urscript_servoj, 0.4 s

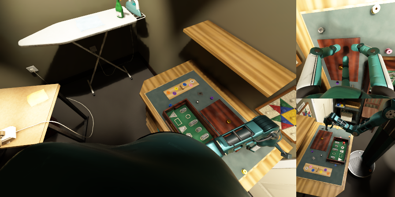R joints 42 28 89 -21 -73 -155, 443 -389 102, 4 -13 -99, -36 92 -14, 34, tips 0 -25 152, 22 13 152, -22 13 152. Torso joints 686. Base. Camera 92 29 765, 47 22 -86, 43 -90 0
servoj([0.7287, 0.4887, 1.5479, -0.3688, -1.2806, -2.7075])
rq_move(197)
set_thumb([0.000, -0.025, 0.152])
set_index([0.022, 0.013, 0.152])
set_middle([-0.022, 0.013, 0.152])
set_torso([0.686])
set_base([0.000, 0.000, 0.0000])

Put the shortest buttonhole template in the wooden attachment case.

servoj([0.7907, 0.7360, 1.0150, -0.4179, -0.9181, -2.6165])
set_index([0.023, 0.013, 0.152])
set_base([0.000, 0.000, -0.0003])
